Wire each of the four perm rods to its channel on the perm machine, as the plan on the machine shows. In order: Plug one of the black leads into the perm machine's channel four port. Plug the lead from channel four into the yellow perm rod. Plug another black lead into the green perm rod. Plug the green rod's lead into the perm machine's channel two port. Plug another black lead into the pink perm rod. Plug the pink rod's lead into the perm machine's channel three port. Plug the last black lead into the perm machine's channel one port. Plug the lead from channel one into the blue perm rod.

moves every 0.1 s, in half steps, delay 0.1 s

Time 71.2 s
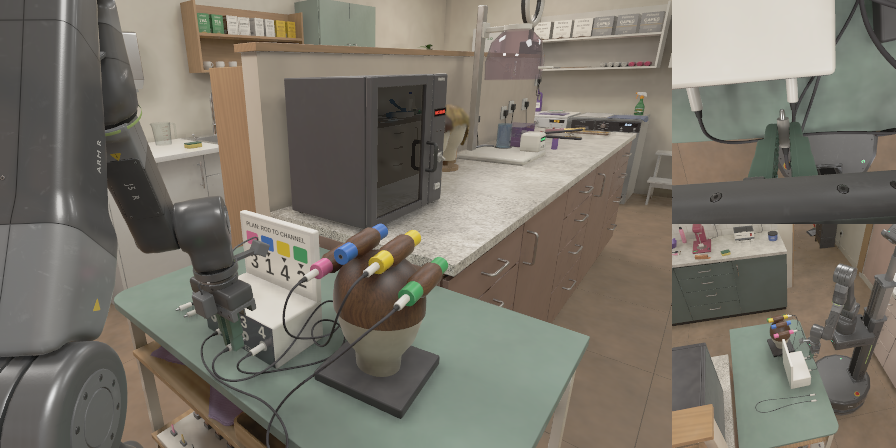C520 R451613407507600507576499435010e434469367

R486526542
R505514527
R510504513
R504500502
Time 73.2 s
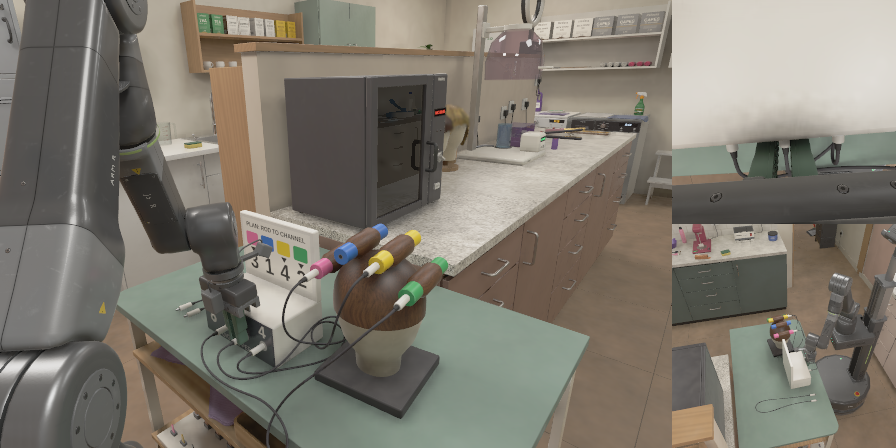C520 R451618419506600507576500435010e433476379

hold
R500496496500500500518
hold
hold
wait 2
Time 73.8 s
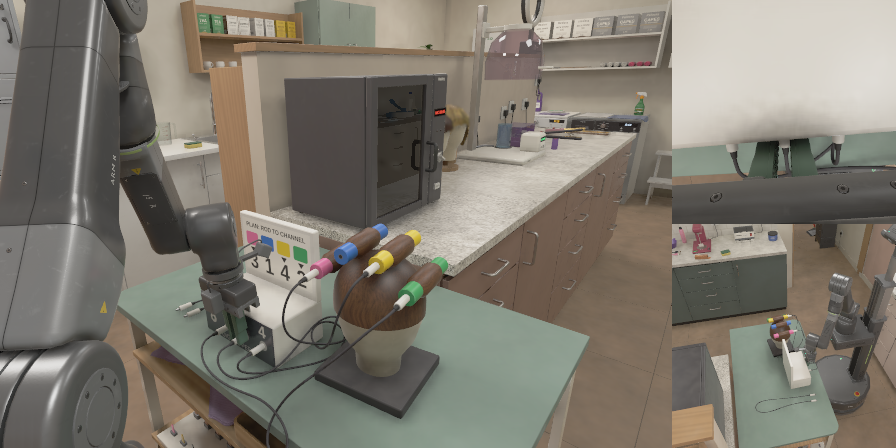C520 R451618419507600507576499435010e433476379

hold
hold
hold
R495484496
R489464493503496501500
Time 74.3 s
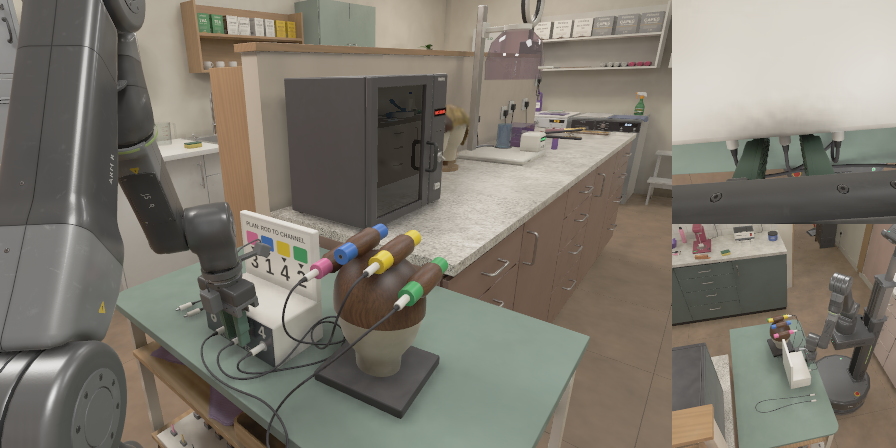C520 R450617419507600507576499435028e433476378

R471448495501482502500
R455442500498464501500
R447450510498444501500
R447466514498430501500
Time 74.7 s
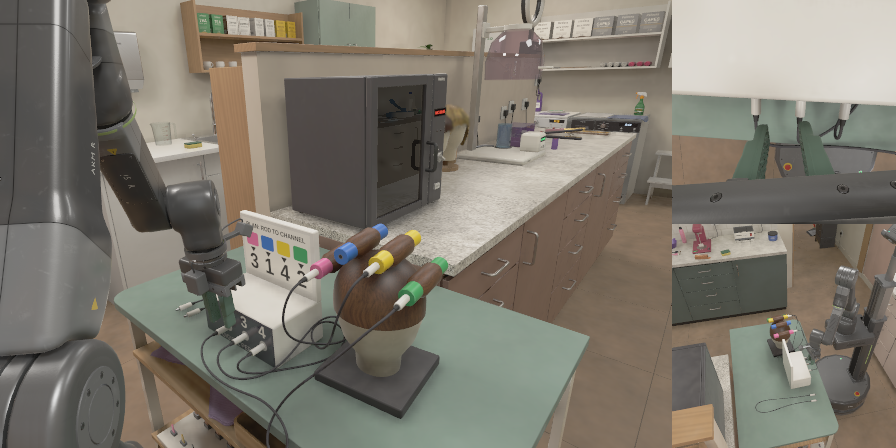C520 R443606419505600508587500451028e430470369

R452478521498424501500
R455484523497422499500
R462486526497422499500
R465490527497422499500
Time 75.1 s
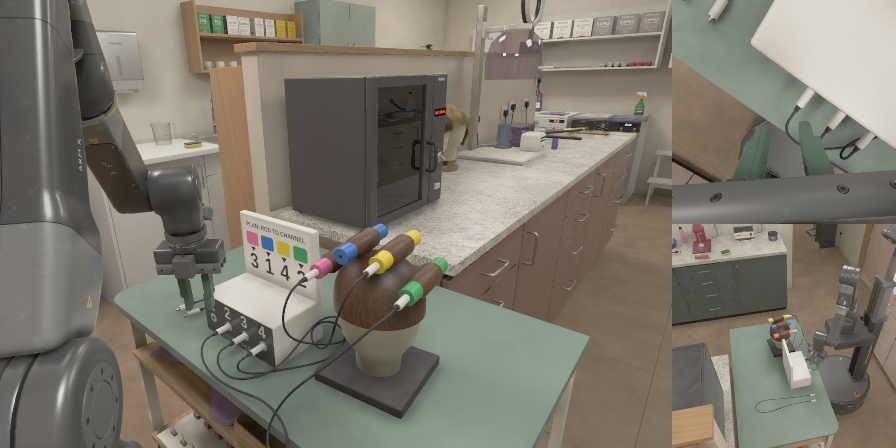C520 R432602424500600508600499507028e427468365

R468494527497422499500
R470494528497422499500
R473494529497422499500
R476498529497422499500
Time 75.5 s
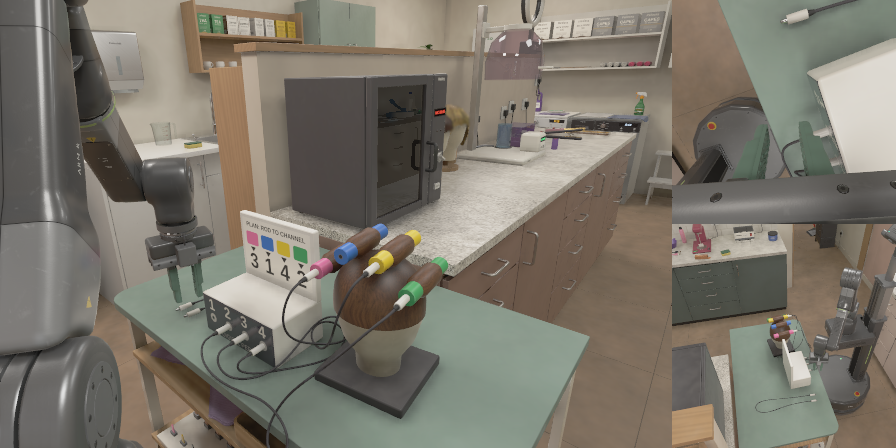C520 R425600430497600504579500561028e424470368

R474500530499422498500
R475500532499422498500
R476500534499422498500
R479502534501422497500
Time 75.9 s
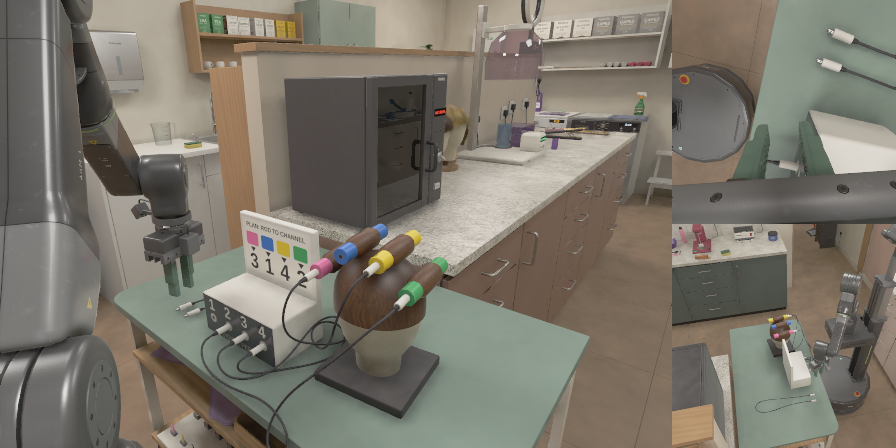C520 R420601438497600501531500595028e421473373

R481506538502422499500
R483510541502424499500
R490518544501424497500
R495524545501424497500
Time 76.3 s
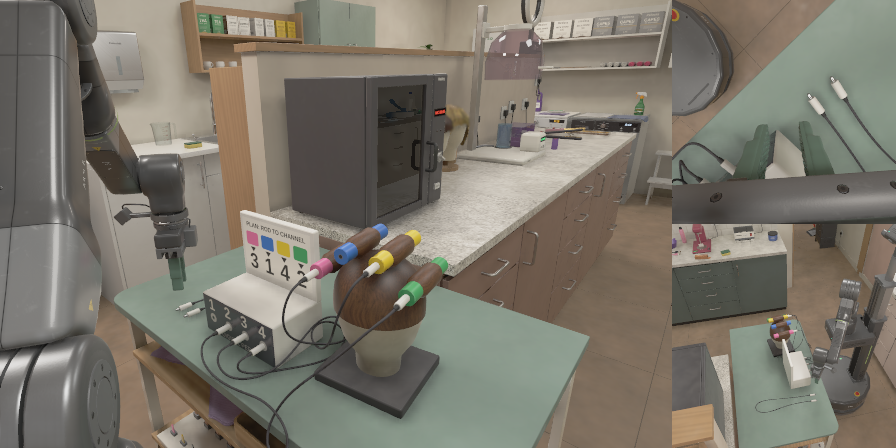C520 R415603447498600499473500596028e418478379

R500534549502430499500
R504540545502440499500
R505542530502464499500
R502536515
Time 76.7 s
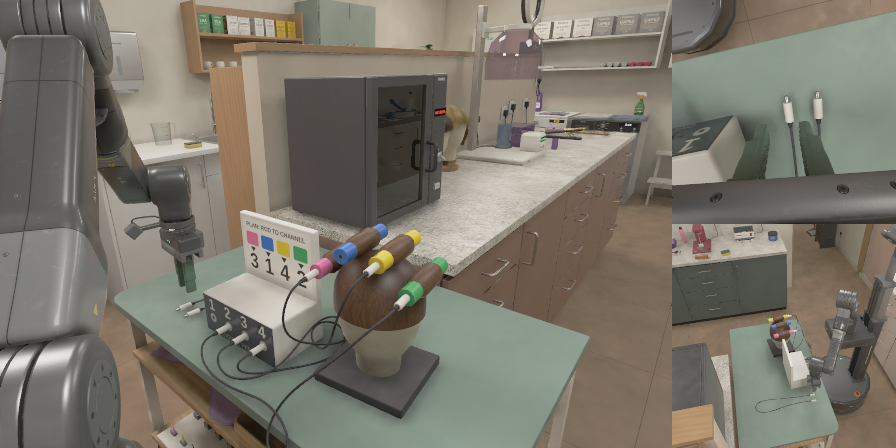C520 R415611457500600499431501573028e417487389

R500520504
hold
hold
R501498497
R501500497
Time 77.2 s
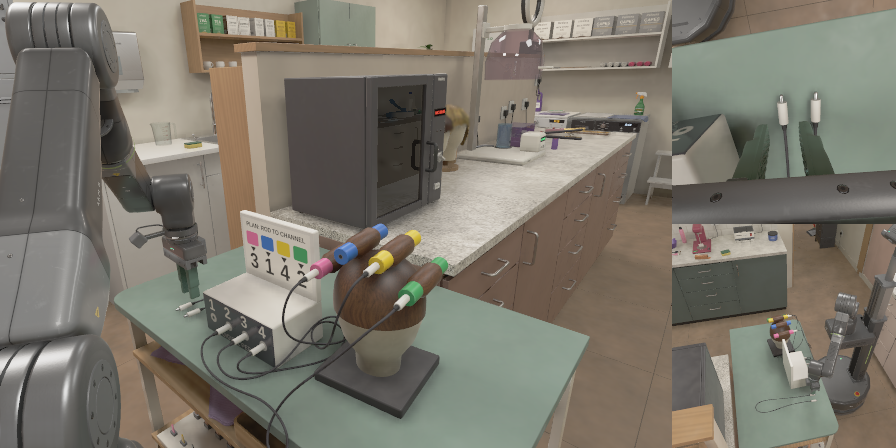C520 R416615458500600500430500572028e416491392

R503512498
R503526498
R502542496
R501550497
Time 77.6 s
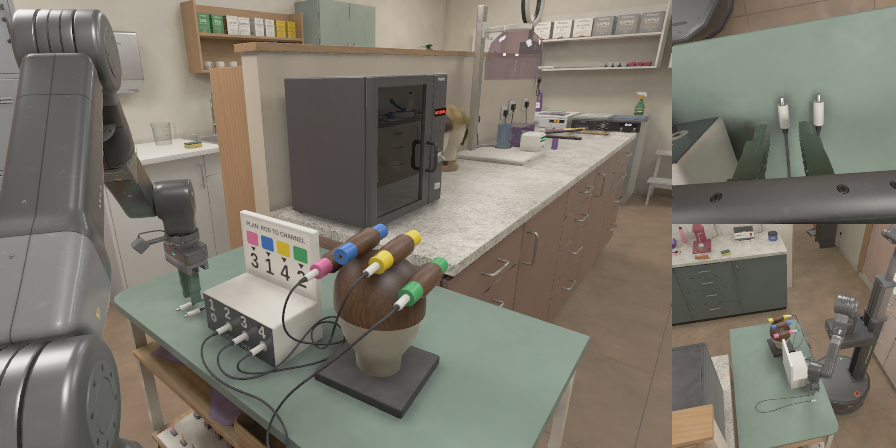C520 R416619458500600500430500572028e416492394

R501542497
R502526499
R501512497
R501502497
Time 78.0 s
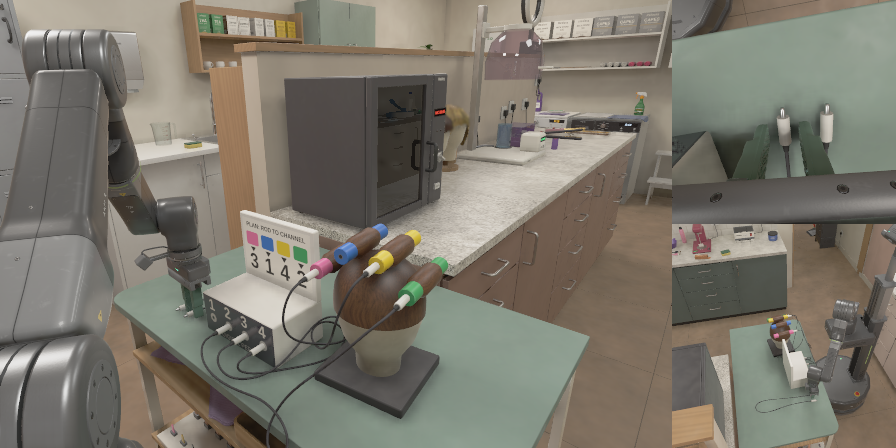C520 R416627458500600500430500572028e415497398

hold
R501496497500498500472
hold
hold
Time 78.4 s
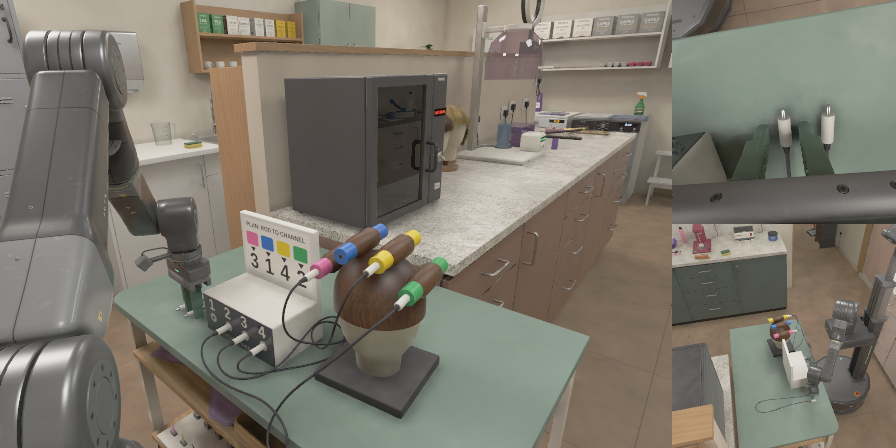C520 R416627458500600500430500571028e415498398

hold
hold
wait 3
R501482497
R500464496500502500500
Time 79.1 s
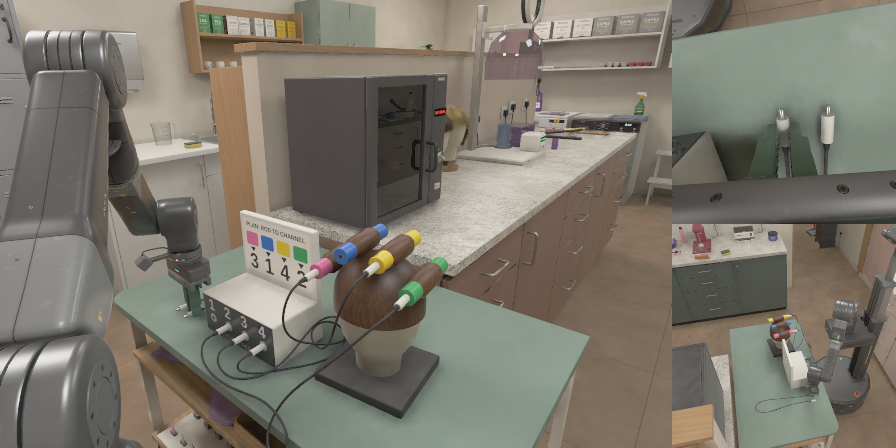C520 R416627458500600500430500571010e415498398

R495446484500512500500
R492440472500524500500
R492452468500546500500
R493474469500566500500
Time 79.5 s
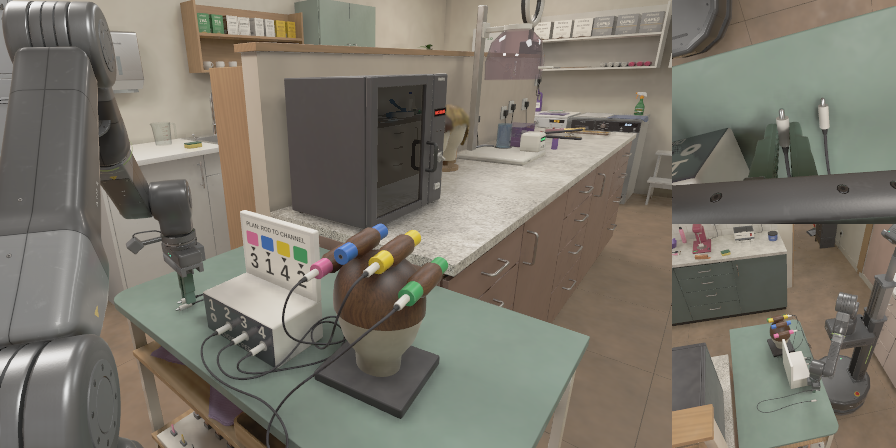C520 R415616454500600500440500580010e415490392

R493486474500574500500
R495490477500574500500
R500492477500574500500
R501492476501576502500
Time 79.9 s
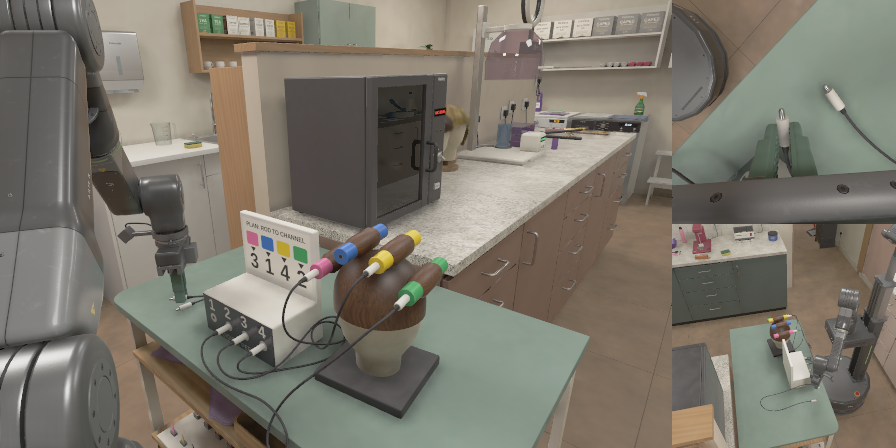C520 R414613449500600500491500600010e415486387

R502492477501576502500
R502494477498574501500
R503498479498574501500
R506498480500576500500
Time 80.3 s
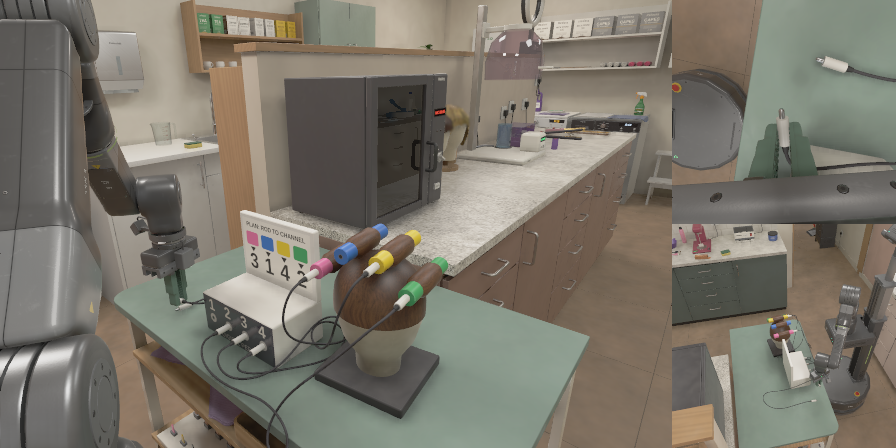C520 R414612445499600500540500592010e416483384

R508498479500576500500
R508498479500576500500
R509500480500576500500
R509502480500574500500
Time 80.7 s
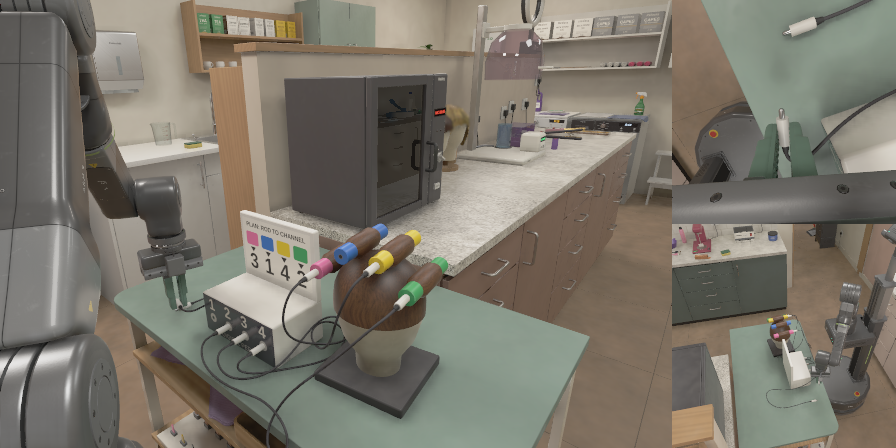C520 R416612440500600501587500549010e416481382

R511502479500574500500
R511504479502576499500
R512504478502576499500
R514506477500574500500
